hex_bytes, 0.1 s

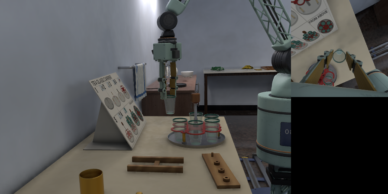R 103 200 1330, -1 100 2, 71 -1 71, 57. Camera 358, -1 16 99, 100 4 0

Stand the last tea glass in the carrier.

7167517DC8028017E9B16
